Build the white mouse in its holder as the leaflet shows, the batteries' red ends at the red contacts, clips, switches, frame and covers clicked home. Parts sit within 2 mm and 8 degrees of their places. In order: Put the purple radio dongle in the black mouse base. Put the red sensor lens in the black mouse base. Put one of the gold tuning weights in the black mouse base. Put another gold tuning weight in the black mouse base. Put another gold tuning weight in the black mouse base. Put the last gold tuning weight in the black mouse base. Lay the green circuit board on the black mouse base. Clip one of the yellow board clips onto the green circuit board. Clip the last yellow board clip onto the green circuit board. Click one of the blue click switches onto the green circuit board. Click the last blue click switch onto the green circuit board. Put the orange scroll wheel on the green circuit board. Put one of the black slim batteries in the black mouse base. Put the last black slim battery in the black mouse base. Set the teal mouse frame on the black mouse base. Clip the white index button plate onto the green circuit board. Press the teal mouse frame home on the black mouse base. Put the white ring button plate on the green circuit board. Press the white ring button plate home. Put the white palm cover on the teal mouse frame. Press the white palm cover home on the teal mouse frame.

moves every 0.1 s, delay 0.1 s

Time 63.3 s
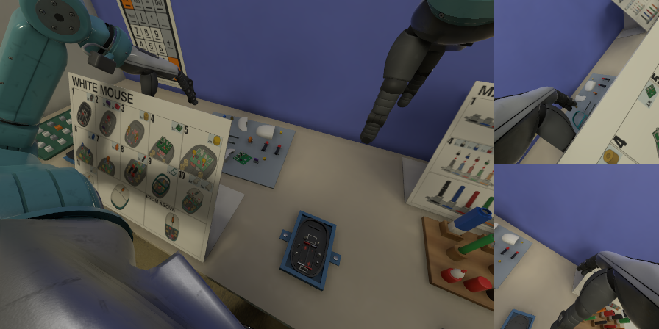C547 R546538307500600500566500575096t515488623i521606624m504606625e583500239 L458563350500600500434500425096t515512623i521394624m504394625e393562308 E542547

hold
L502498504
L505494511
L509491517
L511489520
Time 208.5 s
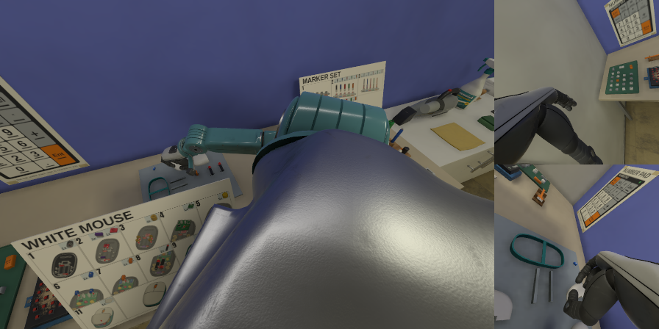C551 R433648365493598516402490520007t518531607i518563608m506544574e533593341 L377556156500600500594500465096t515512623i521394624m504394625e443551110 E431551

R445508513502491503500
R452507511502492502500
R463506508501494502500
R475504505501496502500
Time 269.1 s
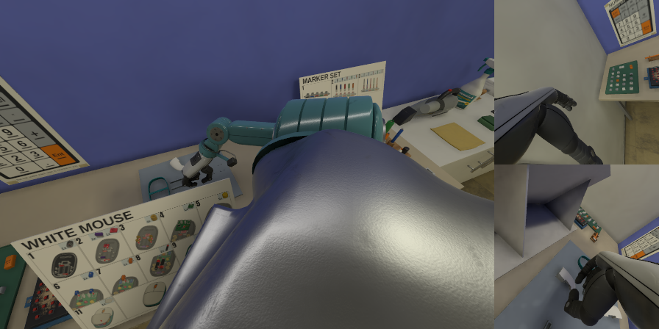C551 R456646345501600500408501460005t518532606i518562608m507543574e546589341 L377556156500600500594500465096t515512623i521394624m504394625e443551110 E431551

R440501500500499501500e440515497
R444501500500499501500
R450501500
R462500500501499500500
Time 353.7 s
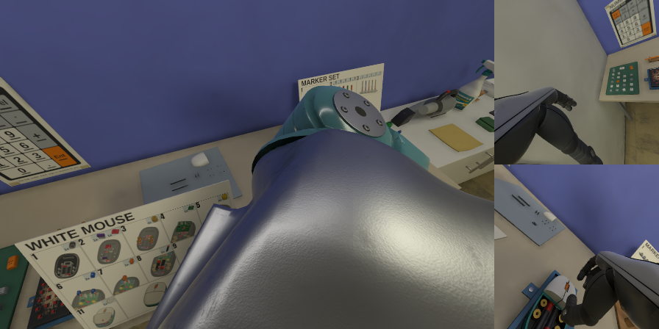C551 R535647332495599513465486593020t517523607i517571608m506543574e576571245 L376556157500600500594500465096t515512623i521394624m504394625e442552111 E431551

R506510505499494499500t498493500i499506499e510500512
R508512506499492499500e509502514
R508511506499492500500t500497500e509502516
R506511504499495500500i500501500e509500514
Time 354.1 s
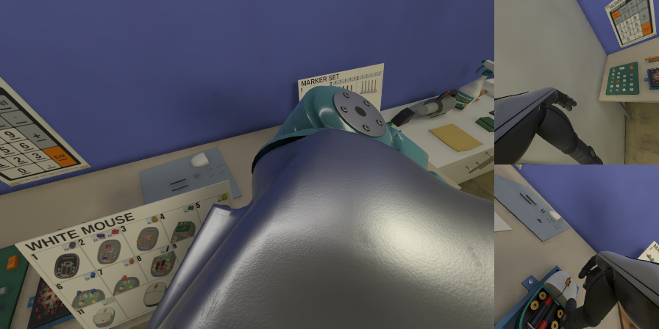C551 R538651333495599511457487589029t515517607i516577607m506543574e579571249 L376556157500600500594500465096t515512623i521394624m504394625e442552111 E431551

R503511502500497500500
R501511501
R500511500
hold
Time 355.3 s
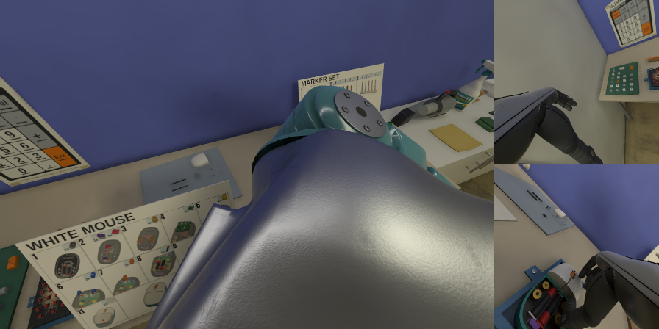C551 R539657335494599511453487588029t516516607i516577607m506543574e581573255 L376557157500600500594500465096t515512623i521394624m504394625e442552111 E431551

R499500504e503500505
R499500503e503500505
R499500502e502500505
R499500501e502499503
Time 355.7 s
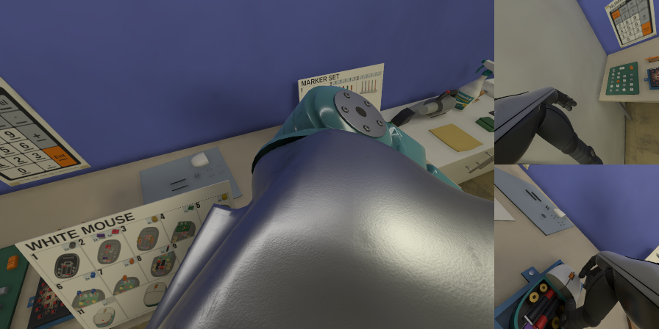C551 R539656336494599511453487588029t516516607i516577607m506543574e583573257 L376556157500600500594500465096t515512623i521394624m504394625e442552111 E431551

R500500501
hold
hold
hold
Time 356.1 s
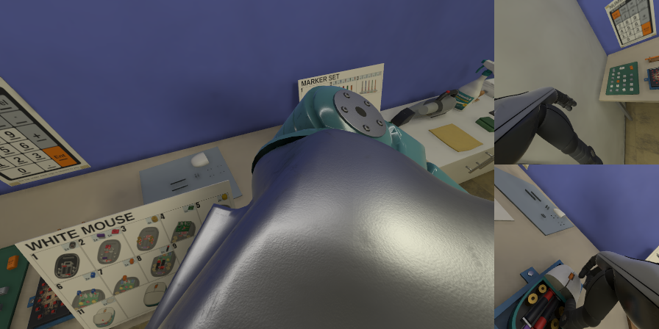C551 R538657336494599511453487588029t516516607i516577607m506543574e583573258 L376556157500600500594500465096t515512623i521394624m504394625e442552111 E431551

hold
R501496498e498499495
R502493495500498500500e496497490
R504495494500495500500e496497490
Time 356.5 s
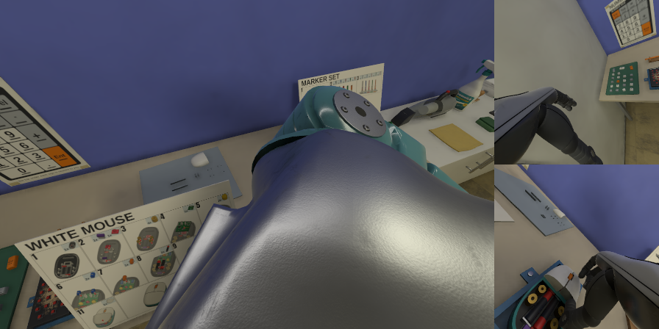C551 R539655336494599511453487587029t516516607i516577607m506543574e583572257 L376556157500600500594500465096t515512623i521394624m504394625e442552111 E431551

R504498495500493500500e497499494
R504501495500493500500e498500497
R504501495500493500500e499498495
R505500495501493500500e498499496
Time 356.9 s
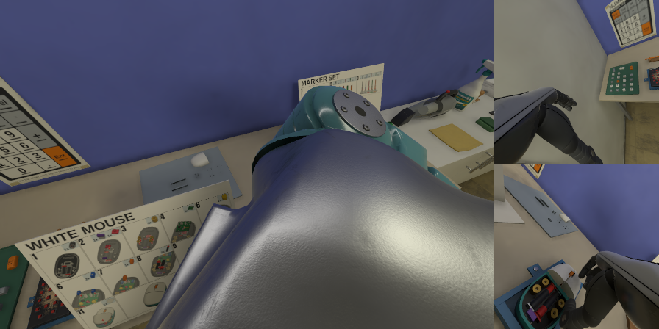C551 R540655333493599510445487582029t516516607i516577607m506543574e582572254 L376556157500600500594500465096t515512623i521394624m504394625e442552111 E431551

R504500496501493500500e499499498
R503502497500494500500e500501502
R502504498500495501500e501501502
R501505498e502500503
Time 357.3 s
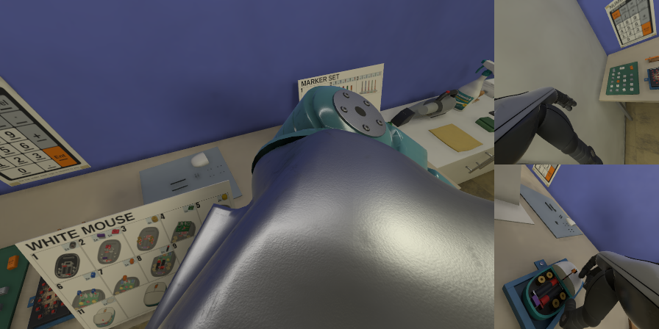C551 R542655332492599510437487577029t516516607i516577607m506543574e581571253 L376556157500600500594500465096t515512623i521394624m504394625e442552111 E431551

R501504499
R500504499
R500505499
hold
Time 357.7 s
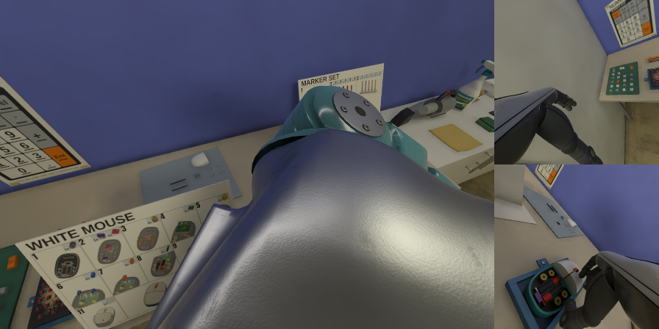C551 R542656332491599511437485576029t516516607i516577606m506543574e582571254 L376556157500600500594500465096t515512623i521394624m504394625e442552111 E431551

hold
R501504499i500500502
hold
Ri499501503
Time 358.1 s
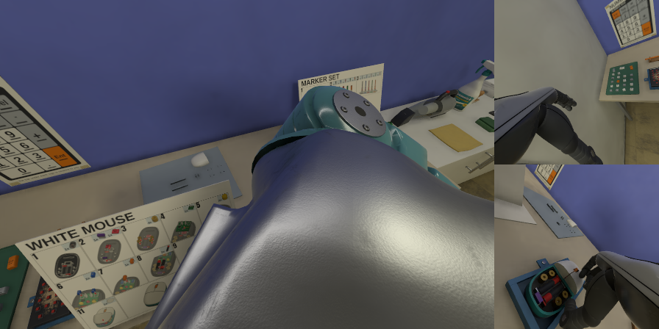C551 R542656332490599511437485576029t516516607i517577606m506543574e582571254 L376556157500600500594500465096t515512623i521394624m504394625e442552111 E431551

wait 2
R501494499e497499494
R499484501e494499489
R490480507499501499500e497501496
R479482514499501499500i500499499e500507506
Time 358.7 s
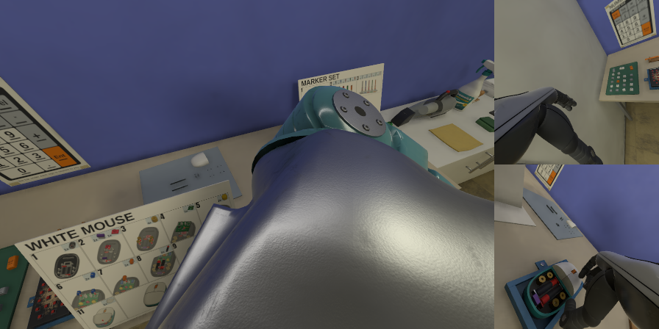C551 R542653331491599511436486576030t516516607i516578609m506543574e581571252 L376556157500600500594500465096t515512623i521394624m504394625e442552111 E431551

R466487524499501499500e497522517
R456491532498502499500e493536528
R452492537498504498500e492540540
R450493538498504498500e488542547
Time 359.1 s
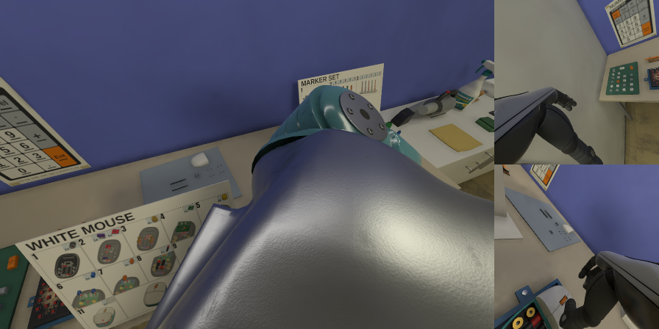C551 R528647341492599509437488577029t516516607i516577608m506543574e579580259 L376556157500600500594500465096t515512623i521394624m504394625e442552111 E431551

R449495537499504498500e479542551
R449498537499504498500e480534559
R449501537498503499500e480525566
R449504537498503499500e469524561
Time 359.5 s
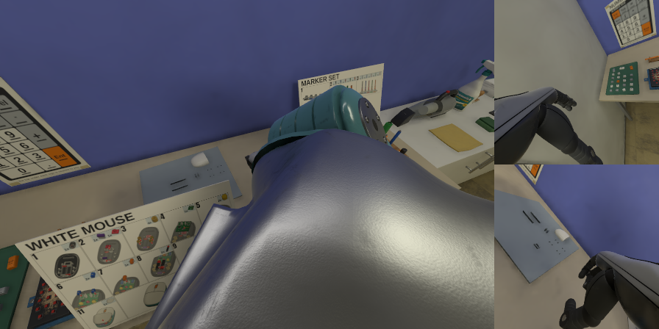C551 R507645357496600506442492581029t516516607i516577608m506543574e572597281 L376556157500600500594500465096t515512623i521394624m504394625e442552111 E431551

R449507537498503499500
R449509536498503499500
R450512536499503499500
R451513535499503499500
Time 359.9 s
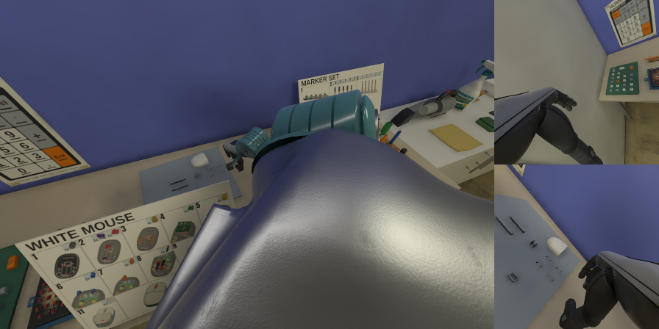C551 R485648372498600503445496584029t516516607i516577608m506543574e555606305 L376556157500600500594500465096t515512623i521394624m504394625e442552111 E431551

R454513533498502499500
R459512529499502499500
R469509522500502500500
R479506514500501500500
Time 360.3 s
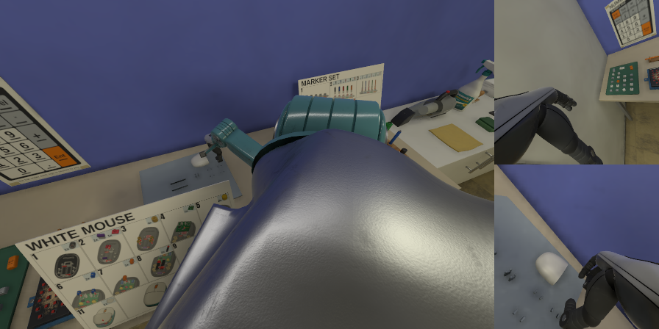C551 R465654386500600500449500586029t516516607i516577608m506544574e533609319 L376556157500600500594500465096t515512623i521394624m504394625e442552111 E431551

R490504507
hold
hold
R500500499
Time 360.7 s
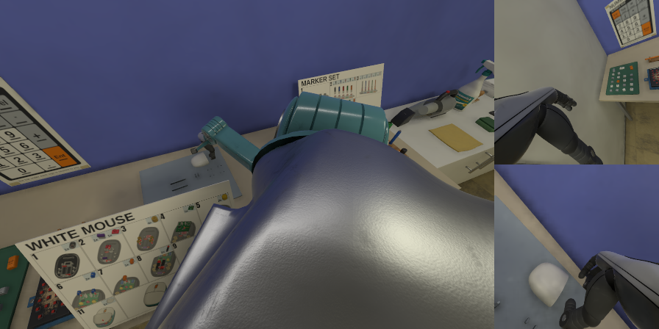C551 R459655391501600500450500586029t516516607i516577608m506544574e526608322 L376556157500600500594500465096t515512623i521394624m504394625e442552111 E431551

hold
hold
hold
R500509499
R499516499499499500500
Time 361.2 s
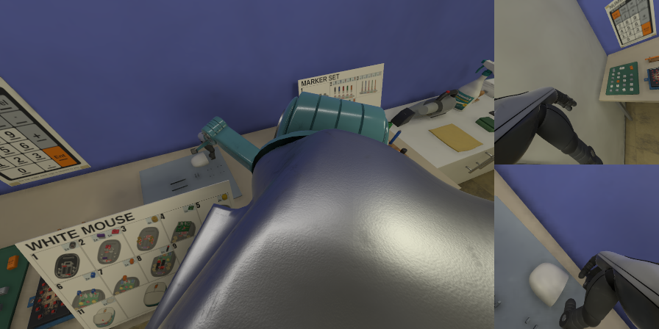C551 R459656390500600501450500586029t516516607i516577608m506543574e527608322 L376556157500600500594500465096t515512623i521394624m504394625e442552111 E431551

R498518498499498500500
R496515498
R494509496
R491502494
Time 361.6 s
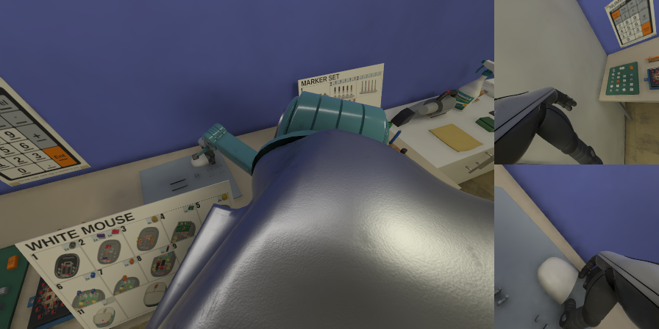C551 R458663389500600499448501585029t516516607i516577608m506544574e525609321 L376556157500600500594500465096t515512623i521394624m504394625e442552111 E431551

R490500494
R491500495
R495500496
hold
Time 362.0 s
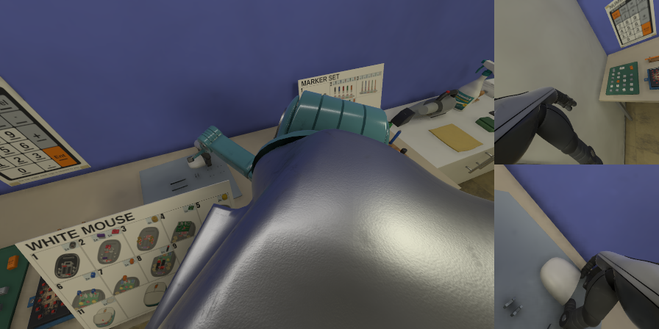C551 R454663387500600499448501585029t516516607i516577608m506543574e523609320 L376556157500600500594500465096t515512623i521394624m504394625e442552111 E431551

R500500500
hold
R500499501t499498502i499503502
R501493501
R501486501
R501481500501500501500
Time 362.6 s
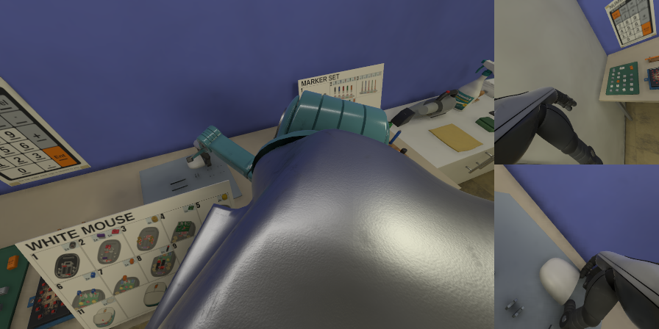C551 R454662387500600500448501585032t515515608i515579610m506543574e523609320 L376556157500600500594500465096t515512623i521394624m504394625e442552111 E431551

R500481497503500502500
R496486491507500504500
R492491486510500506500
R491495485510500506500
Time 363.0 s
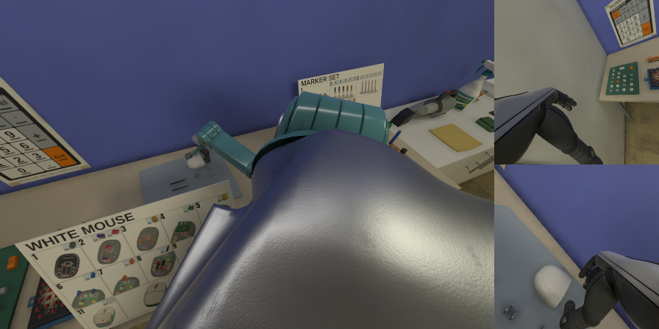C551 R454654386497600505448494585032t515514609i515580610m506544574e525610318 L376556157500600500594500465096t515512623i521394624m504394625e442552111 E431551

R492497487509500505500
R495499492505500503500
hold
hold
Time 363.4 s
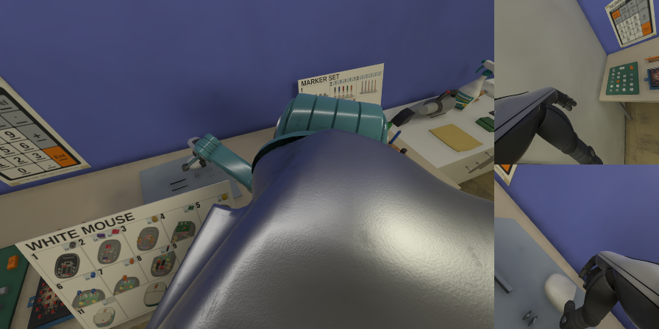C551 R450652381490598517449480584033t515514609i515580610m506544574e527613310 L376556157500600500594500465096t515512623i521394624m504394625e442552111 E431551

hold
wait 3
Ri506492505m499497505
Rm499502509
Ri504492504m499505512
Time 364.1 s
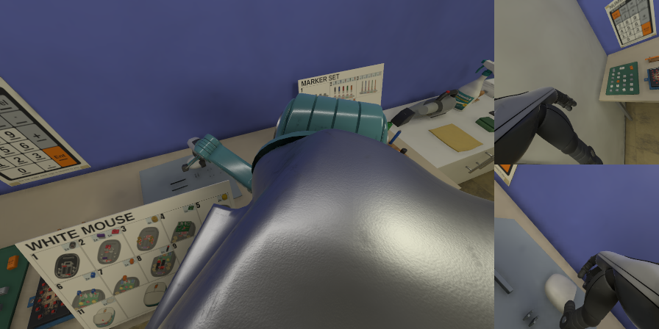C551 R450653381490598517449480584030t515514609i519577613m506542577e527613310 L376556157500600500594500465096t515512623i521394624m504394625e442552111 E431551

Ri500492503m500506512
Ri500495503m500507512
Ri500498503m500509511
Ri500503504m499510511
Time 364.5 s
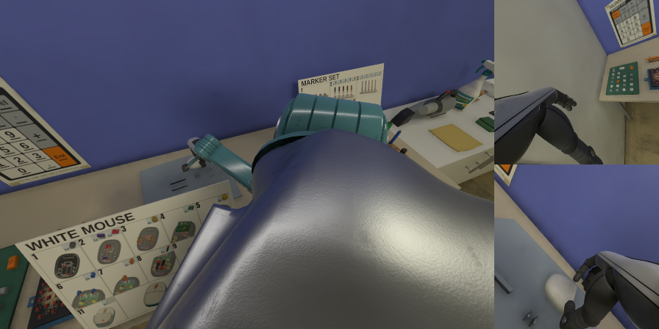C551 R450653381490598517449480584030t515514609i520568617m506549592e527613310 L376556157500600500594500465096t515512623i521394624m504394625e442552111 E431551

Ri500504504m500511510
Ri500505503m500512509
Ri500506503m500514508
Ri500506503m500515507
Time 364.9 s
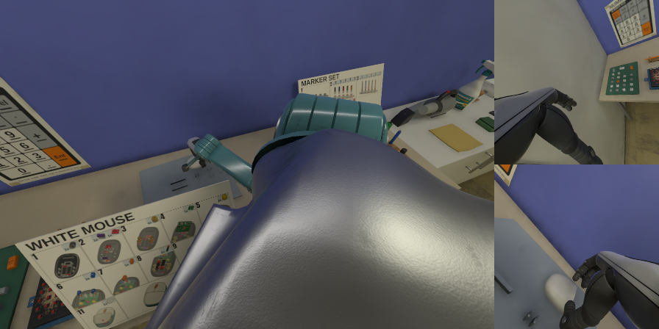C551 R450653381490598517449480584039t515514609i520573622m505564605e527613310 L376556157500600500594500465096t515512623i521394624m504394625e442552111 E431551

Ri500506502m500515506
Ri500506502m500511505
Ri500506502m500508505
Ri500506502m500506504
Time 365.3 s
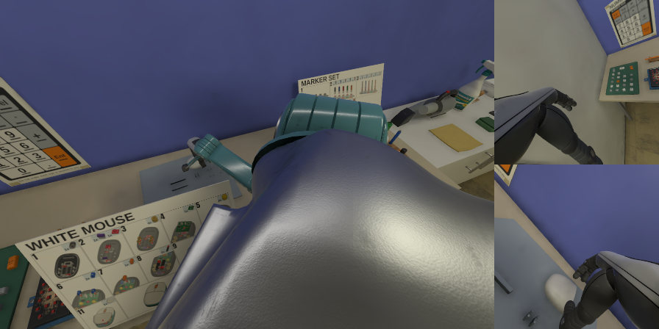C551 R450653381490598517449480584052t515514609i521582625m505581613e527613310 L376556157500600500594500465096t515512623i521394624m504394625e442552111 E431551

Ri500507501m499505504
Ri500508500m499505504
Ri500508500m500505504
Ri500507500m500505503
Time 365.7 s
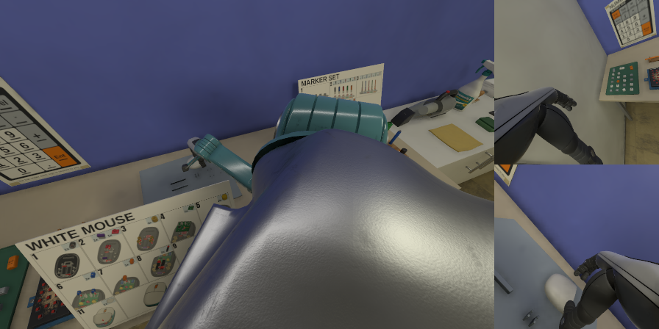C551 R450653381490598517449480584060t515514609i521591627m504588619e527613310 L376556157500600500594500465096t515512623i521394624m504394625e442552111 E431551

Ri500506500m500506503
Ri500507499m500506503
R500501500m500506503
R501507500501501500500m500506502
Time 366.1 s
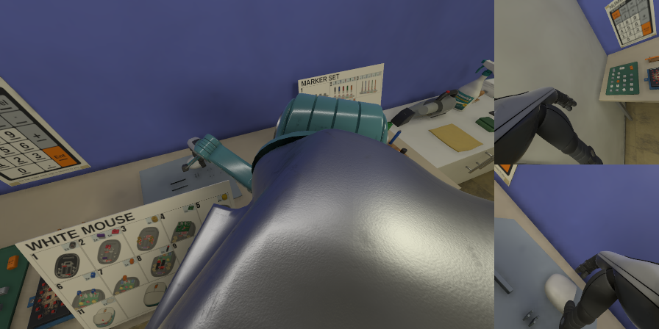C551 R450653381490598517449480584069t515514609i521600626m504595623e527613310 L376556157500600500594500465096t515512623i521394624m504394625e442552111 E431551

R501513500501503500500m500506502
R500515500
R500513500
R500512500
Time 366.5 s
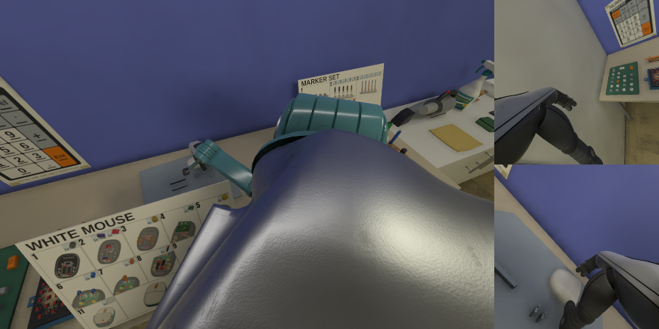C551 R451658381490598518451480585072t515514609i521601626m504602625e526614308 L376556157500600500594500465096t515512623i521394624m504394625e442552111 E431551

R500511500
hold
R500502500
R500501500500501500500
hold
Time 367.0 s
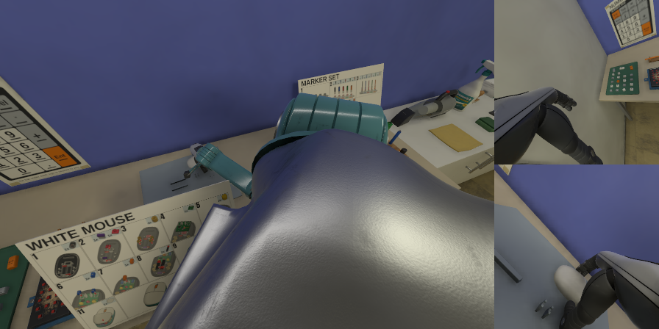C551 R450661381490598518451480585073t515514609i521601626m504602625e525614307 L376556157500600500594500465096t515512623i521394624m504394625e442552111 E431551

hold
Ri501504498m500492500
Ri501497501m500480500
Ri501497501m500480500
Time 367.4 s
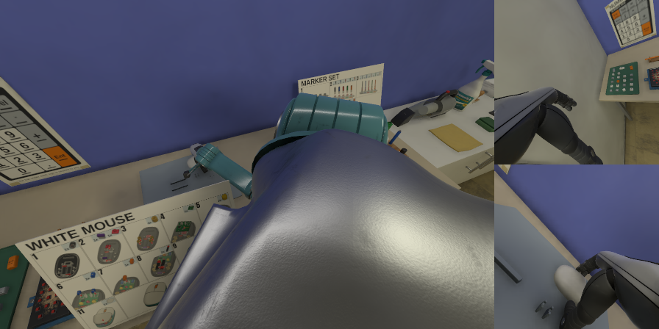C551 R451661381490598518452480585070t515514609i521601626m504598625e525614307 L376556157500600500594500465096t515512623i521394624m504394625e442552111 E431551

Ri501498500m500482500
R500502499i500499500m500481498
Ri500501500m500480497
Ri500504499
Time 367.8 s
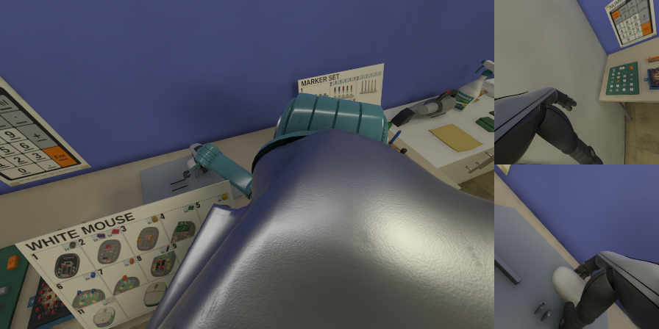C551 R450661381490598519452479585065t515513609i522595627m504590626e524614307 L376556157500600500594500465096t515512623i521394624m504394625e442552111 E431551

hold
Ri500502499
hold
hold
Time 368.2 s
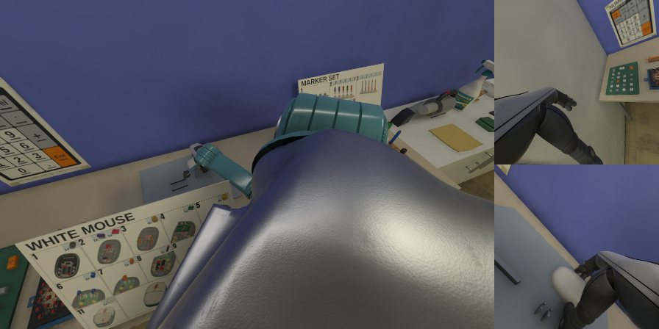C551 R450661381490598518452479585066t515512609i522597627m503589626e524614307 L376556157500600500594500465096t515512623i521394624m504394625e442552111 E431551

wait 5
Ri500507498
Ri500505499
hold
hold
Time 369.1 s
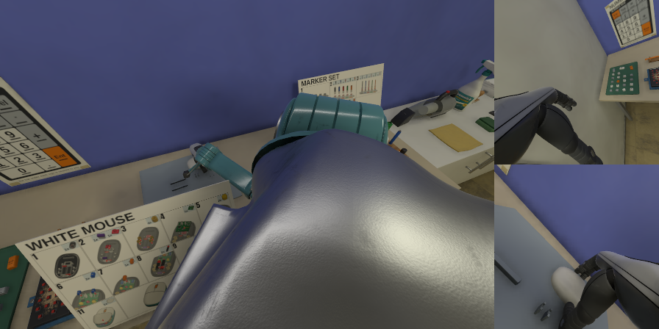C551 R450661381490598518452479585066t515512609i521598627m503589626e524614307 L376556157500600500594500465096t515512623i521394624m504394625e442552111 E431551

Ri500499500
hold
Ri500498500
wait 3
Ri500495500
Ri500493500
Ri500493500
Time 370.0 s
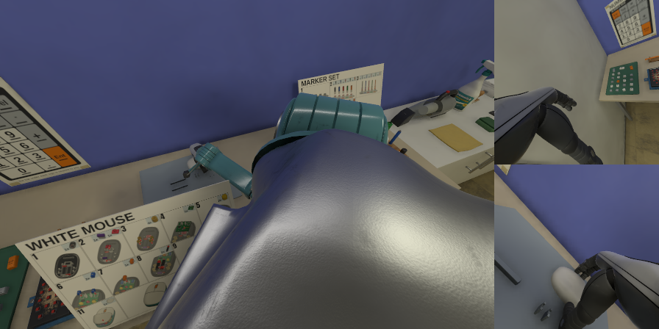C551 R450661381490598518452479585065t515512609i521595627m503589626e524614307 L376556157500600500594500465096t515512623i521394624m504394625e442552111 E431551

Ri500492500
Ri500491499
Ri500489499
Ri500486499
hold
